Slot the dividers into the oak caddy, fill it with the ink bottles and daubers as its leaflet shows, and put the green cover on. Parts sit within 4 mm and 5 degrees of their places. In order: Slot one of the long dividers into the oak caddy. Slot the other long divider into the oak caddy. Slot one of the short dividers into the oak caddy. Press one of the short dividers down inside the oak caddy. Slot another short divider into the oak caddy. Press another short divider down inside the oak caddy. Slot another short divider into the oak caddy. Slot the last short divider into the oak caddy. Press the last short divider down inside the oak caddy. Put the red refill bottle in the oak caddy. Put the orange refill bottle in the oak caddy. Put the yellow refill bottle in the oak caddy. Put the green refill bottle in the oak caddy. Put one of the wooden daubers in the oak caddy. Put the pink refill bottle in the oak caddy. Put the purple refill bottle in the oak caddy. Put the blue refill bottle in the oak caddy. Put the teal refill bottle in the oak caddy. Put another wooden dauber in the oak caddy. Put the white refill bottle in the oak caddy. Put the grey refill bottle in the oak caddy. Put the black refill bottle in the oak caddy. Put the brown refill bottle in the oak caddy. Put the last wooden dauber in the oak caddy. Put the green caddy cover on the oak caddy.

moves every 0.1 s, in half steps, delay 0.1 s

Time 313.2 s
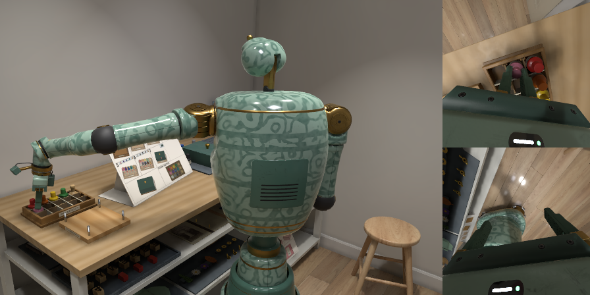C519 R588722667501600500599499510110e600666596 L337669575482598493464501593017e411596551

hold
hold
L500496500
L500488500
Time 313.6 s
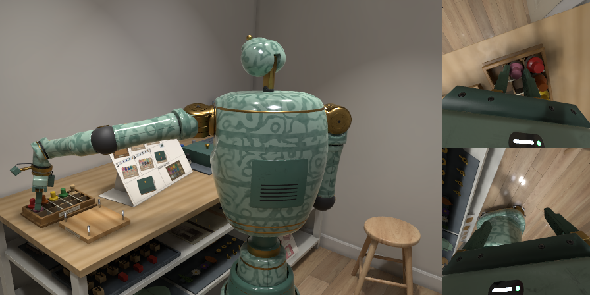C519 R588722667501600500599499510110e600666596 L337670575482598493464501593027e411596551

L500476500
L503462503e502496491
L505450512501502498509
L508446539501506496500
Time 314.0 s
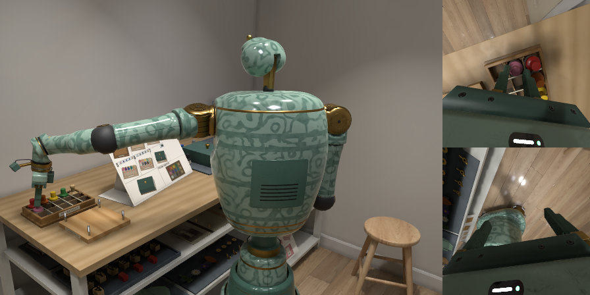C519 R588722667501600500599499510110e600666596 L337664576482598493465500594028e412595549

L516450567501512496500
L522458591502514494500
L527464600501516493500
L530466603501518493500
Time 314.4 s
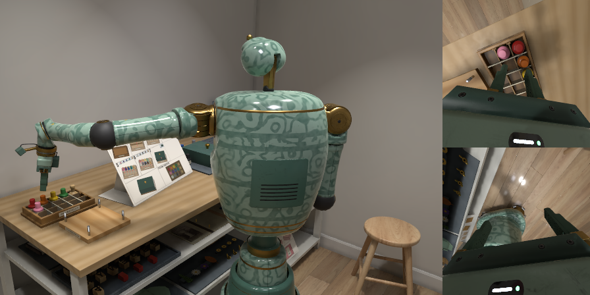C519 R588722667501600500599499510110e600666596 L340654588484599495471500596036e410592552

L533468603501518496500e486494541
L538466599501516498500e486496541
L542462598501516498500e488496538
L545460595501518498500e489494540
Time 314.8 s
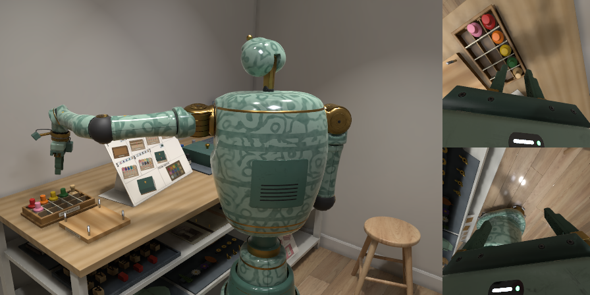C519 R588722667501600500599499510110e600666596 L347647610487599498484500599036e407590561

L545458592500518500500e490494545
L549458590500516500500
L552456590500516500500
L553458588500516500500
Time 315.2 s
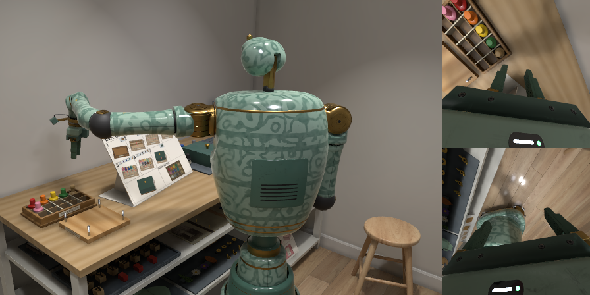C519 R588722667501600500599499510110e600666596 L359637633487599500498500600036e404588573

L554458587500516503500
L557460587500516503500
L559462588502514501500
L560466587500514500500
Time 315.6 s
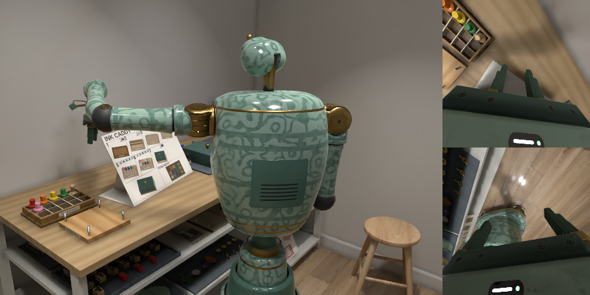C519 R588722667501600500599499510110e600666596 L371629652485599501510500599036e403586586

L560468587500514500500
L560470587502514501500
L561472588500516503500
L561474588500514503500
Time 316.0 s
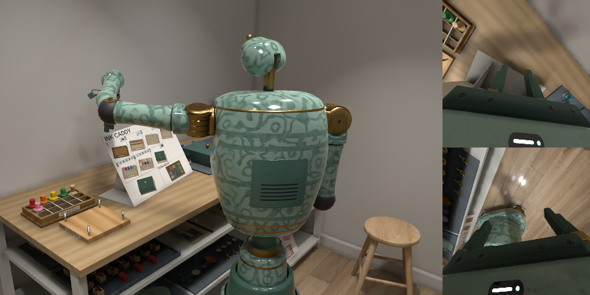C519 R588722668501600500599499510110e600666596 L384622671485599503520500598036e406583602

L563476592502514504500e526476580
L562480591502514504500
L563484589503516505500
L564488590503514505500
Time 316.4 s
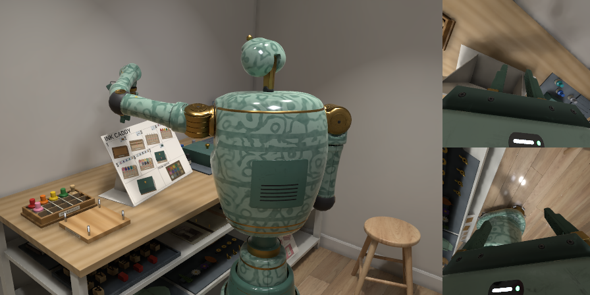C519 R588722667501600500599499510110e600667596 L395618688483598504530501596036e410579615

L564492590503514505500
L566496589505514507500
L567502587506514508500
L571506583506514508500
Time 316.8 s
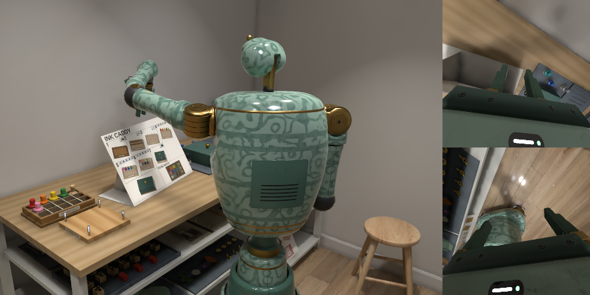C519 R588722668501600500599499510110e600666596 L411616710479597509541500591036e424578636

L576510580505514507500
L583518572505514507500
L589522562503514505500
L594528547503514503500
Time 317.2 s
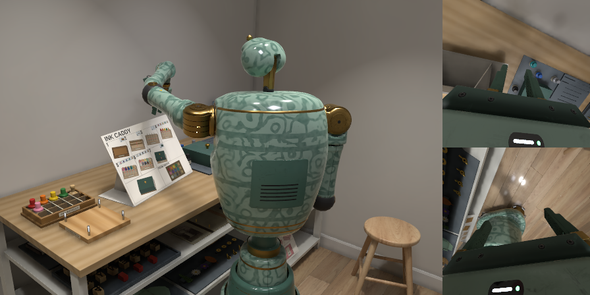C519 R588722668501600500599499510110e600666596 L426619725476596513549500587036e436578647

L599532536503512503500
L601536521502510501500e538510520
L603540510500508497500
L602540499498508496500
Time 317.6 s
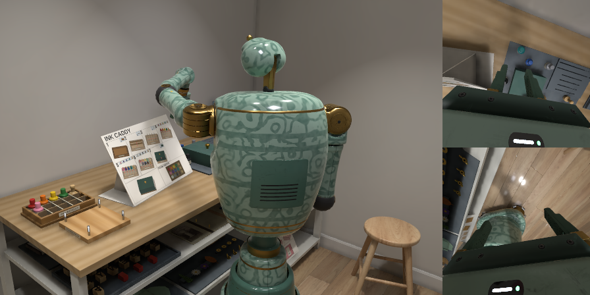C519 R588722668501600500599499510110e600666596 L447626733476596516556500583036e447581654

L603544489497508495500
L599546483495506493500
L599550480495504493500
L591554478495504493500
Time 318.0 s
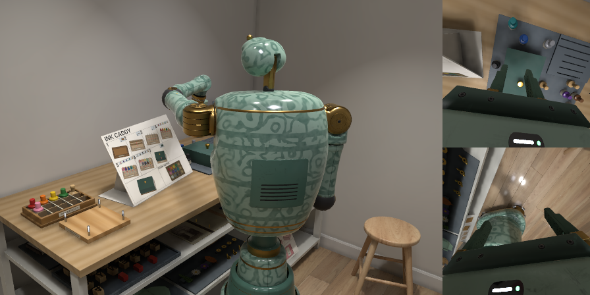C519 R588722668501600500599499510110e600666596 L472637731480597515561500579036e454587657

L581556477495504493500
L558554482497504495500
L536548486e512518505
L518536492
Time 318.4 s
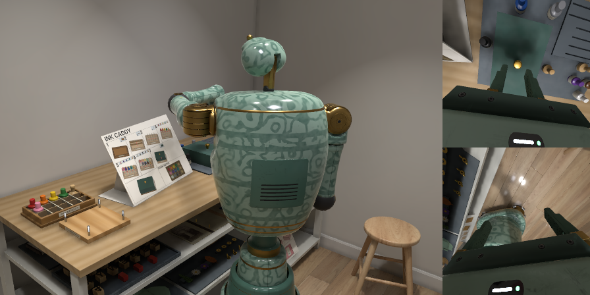C519 R588722668501600500599499510110e600666596 L486647728484598513563500578036e458591658

L508522497
L501510498
L500502500
hold
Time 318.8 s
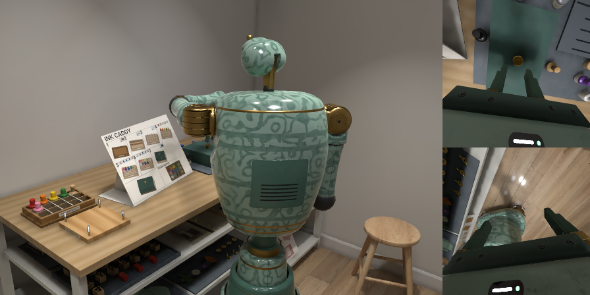C519 R588722668501600500599499510110e600666596 L488653727484598513563500578036e459594658

hold
hold
B502498500
B505494500
B509490500
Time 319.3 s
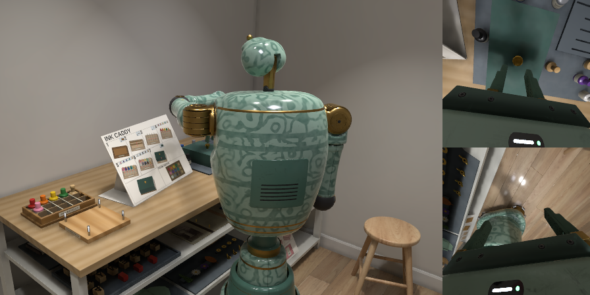C519 R588722668501600500599499510110e601666597 L489653727485598513563500578036e460594659

B513486500
B516482500
B519479500
B521476499
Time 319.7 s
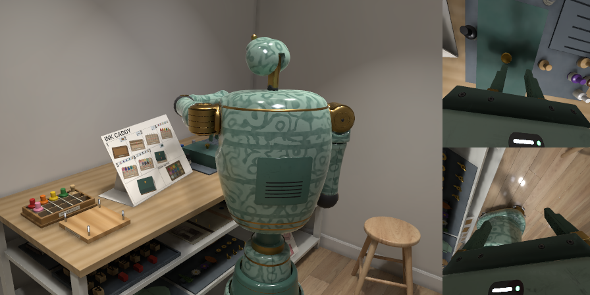C519 R594722675501600500599499510110e607666605 L495653734485598513563500578036e466594667

B524473499
B526471500
B527470500
B527470500
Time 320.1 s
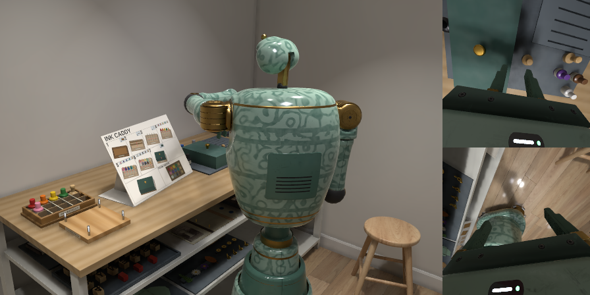C519 R605722686501600500599499510110e618666617 L506653746484598513563500578036e477594679

B527469500
B526470500
B526471499
B524473499
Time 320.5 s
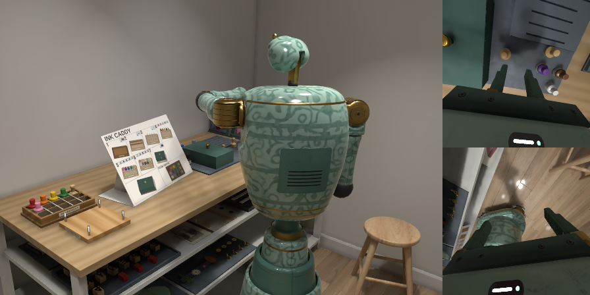C519 R617722699501600500599499510110e630666629 L517653759484598513563500578036e489594692

B522475500
B519478500
B516482500
B513486500
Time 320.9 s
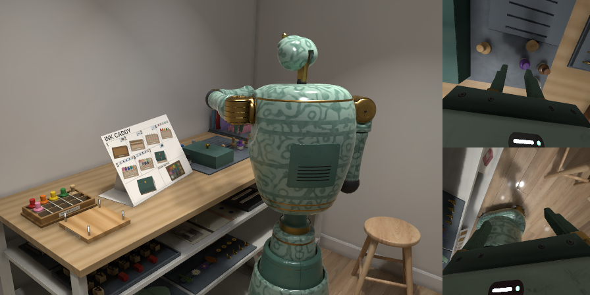C519 R625722708501600500599499510110e637666637 L526653768484598513563500577036e496594699

B510490500
B506493500
hold
hold
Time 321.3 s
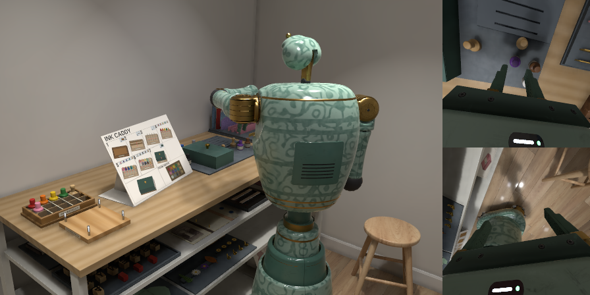C519 R629722713501600500599499510110e641666642 L530653773484598513563500577036e500594704

hold
hold
hold
hold
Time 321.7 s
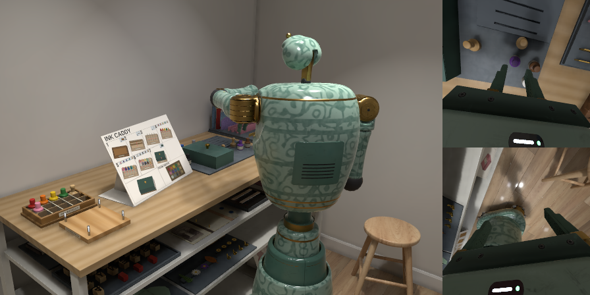C519 R630722713501600500599499510110e641666642 L530653773484598513563500577036e500594704

hold
hold
hold
L500506500
L498516499
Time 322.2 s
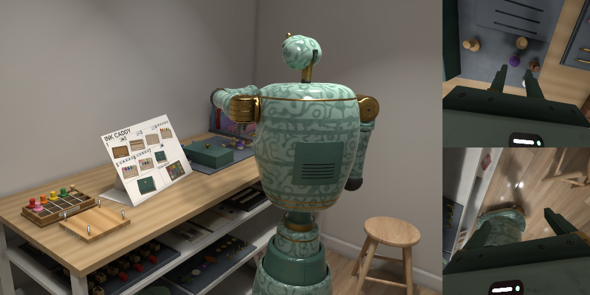C519 R630722713501600500599499510110e641666642 L530653773484598513563500577036e500594704

L497530500
L496540502
L497546503
L496546502
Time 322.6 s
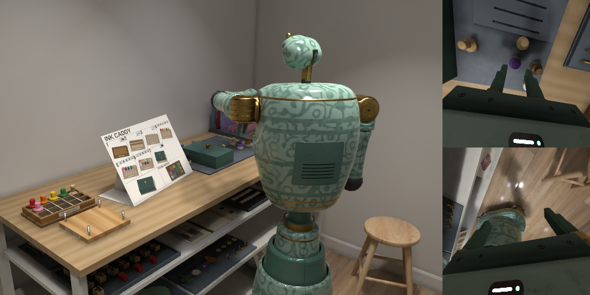C519 R630722713501600500599499510110e641666642 L529660773484598513563500577036e502598704

L497542500
L501536498
L501526498
L500516500
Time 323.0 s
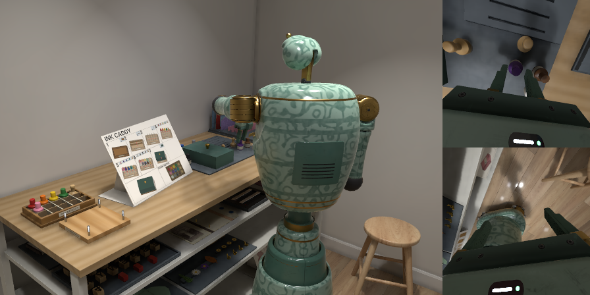C519 R630722713501600500599499510110e641666642 L529668773484598513563500578036e503602704

L500506500
hold
hold
L498500499500500500464
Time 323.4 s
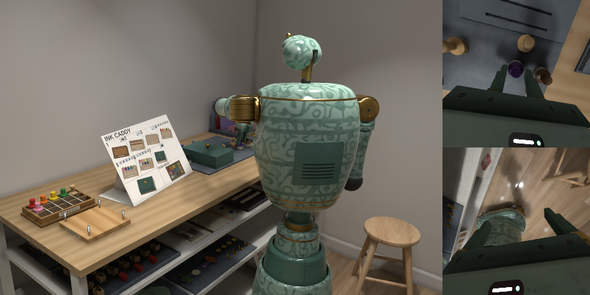C519 R630722713501600500599499510110e641666642 L529671773484598513563500577036e503603704

hold
hold
hold
L500496500
L500488500
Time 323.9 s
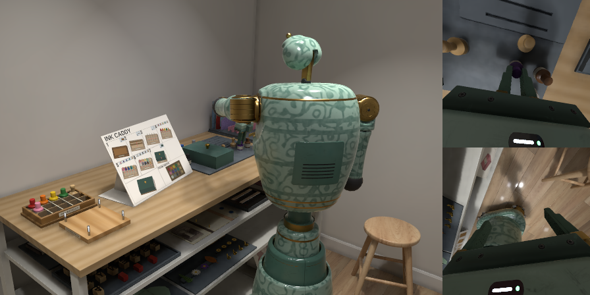C519 R630722713501600500599499510110e641666642 L529671773484598513563500577017e503603704

L498476499
L490462494500498500500
L475450486498498499500
L451446477497498497500
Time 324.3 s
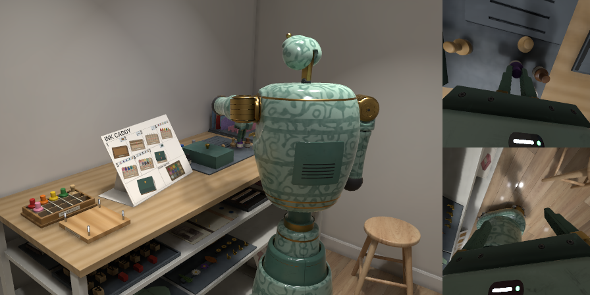C519 R630722713501600500599499510110e641666642 L528665772485598513563500578017e499600703

L430446468497496497500e424464474
L415452461497494497500
L409456458497494497500
L408458457497494497500
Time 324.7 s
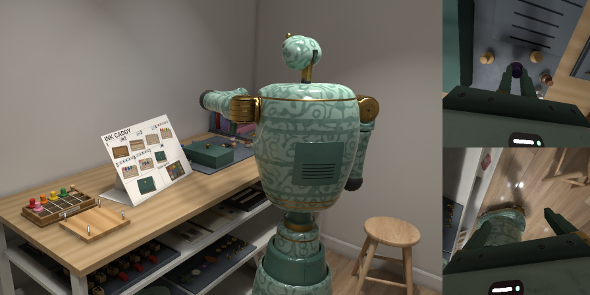C519 R630722713501600500599499510110e641666642 L515655767486598512561499579017e486595698

L408462457496494499500
L406462459496494499500
L406464459497494497500
L405464457497494497500
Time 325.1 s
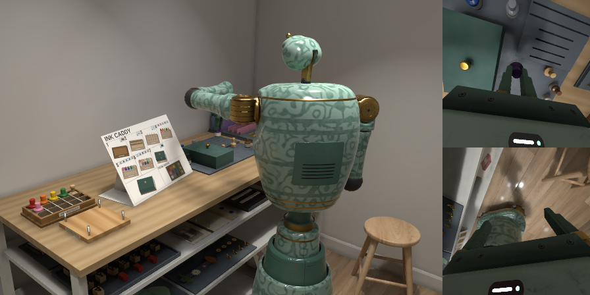C519 R630722713501600500599499510110e641666642 L495647758487599509557500582017e471590688

L406466459498494499500
L405464460498492499500
L405464460498492499500
L406464461499492502500
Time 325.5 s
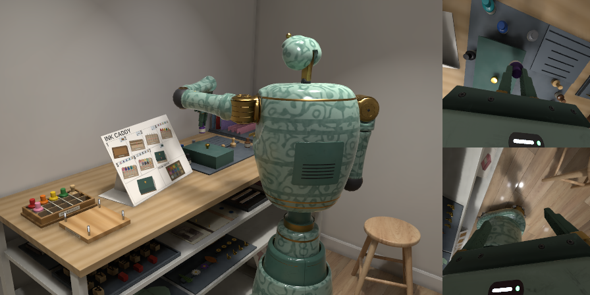C519 R630722713501600500599499510110e641666642 L472638748488599508553499585017e458587673

L405464463499492502500
L407464464500492500500
L406464461500490500500e480484459
L408468457500490503500
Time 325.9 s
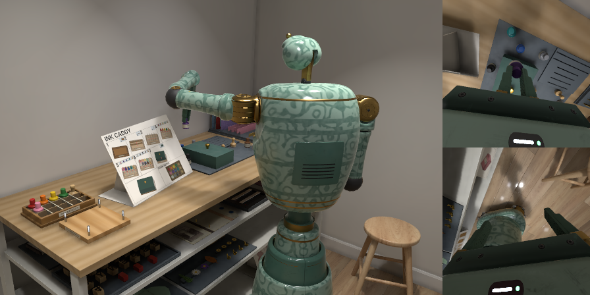C519 R630722713501600500599499510110e641666642 L452631740488599507548499588017e453585664

L407470454500490503500
L411478447499488502500
L413486438498488499500
L418494429498488499500
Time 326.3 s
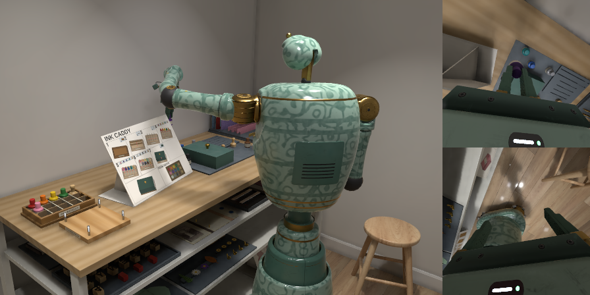C519 R630722713501600500599499510110e641666642 L432625730487599506540500592017e449584655

L425500425500488497500
L435506425498490496500
L444510430497490495500
L456508441498492496500
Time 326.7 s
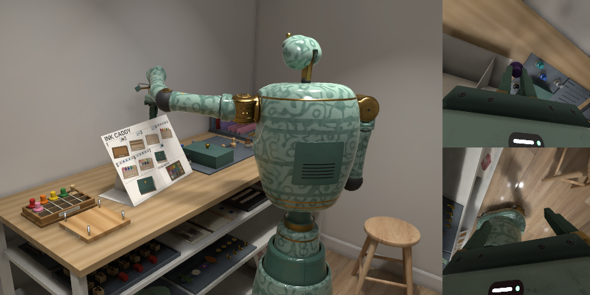C519 R630722713501600500599499510110e641666642 L416626714490599504533500594017e446585644

L467506453498494496500
L478504468498496499500
L486502480
L494500492500498500500
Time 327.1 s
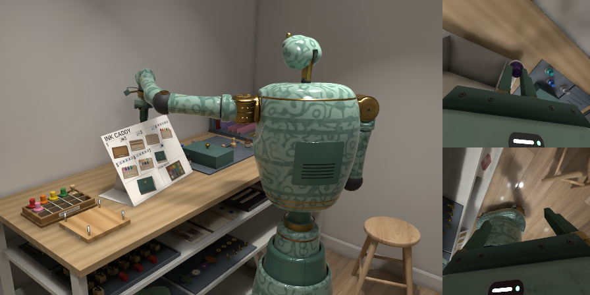C519 R630722713501600500599499510110e641666642 L410627705492600503529500596017e445586639

hold
hold
hold
B497503500
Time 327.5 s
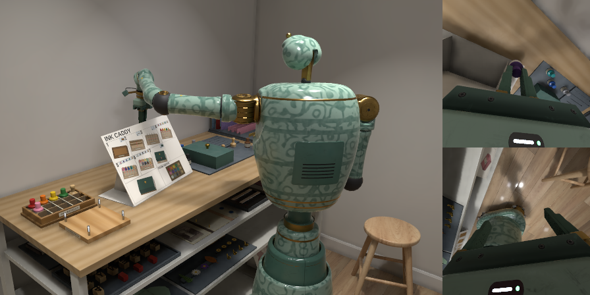C519 R630722713501600500599499510110e641666642 L409627704492600503528500596017e445586639

B493508500
B487513500
B482518500
B479522500
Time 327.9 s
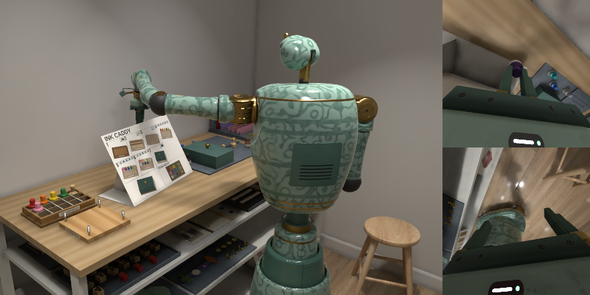C519 R625722707501600500599499510110e637666636 L405627699492600502528500596017e441586634

B475525500
B472528499
B470530499
B470531500
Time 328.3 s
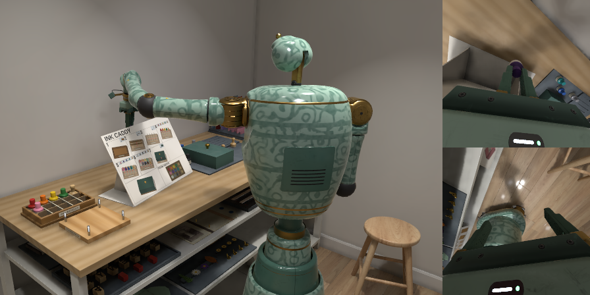C519 R615722694501600500599499510110e626666623 L394627686492600503528500596017e430586621

B471530500
B472528500
B474526500
B478523500
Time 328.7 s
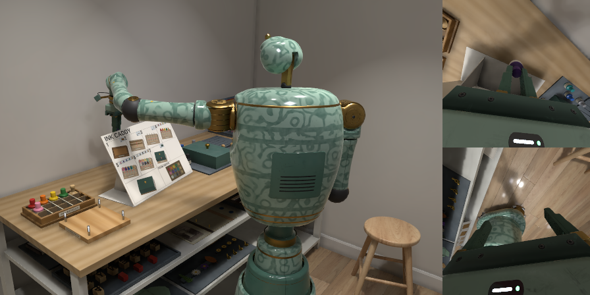C519 R604722681501600500599499510110e615666610 L383627673492600503528500596017e419586608

B483518500
B487513500
B492508500
hold
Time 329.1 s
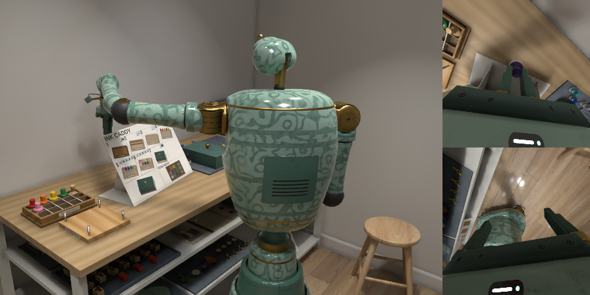C519 R598722675501600500599499510110e610666604 L378627666492600503528500596017e414586601

hold
hold
hold
hold
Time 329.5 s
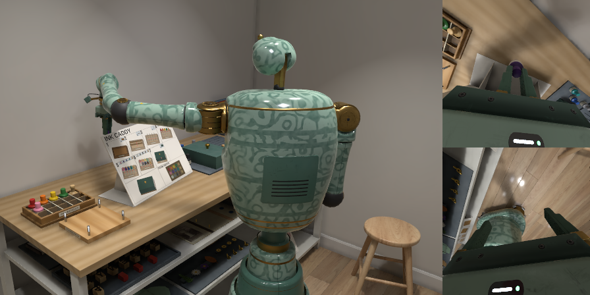C519 R598722675501600500599499510110e610666604 L378627667492600502528500596017e414586601

L496500489
L491502479500498500500
L480502459500494503500
L471504438500492503500
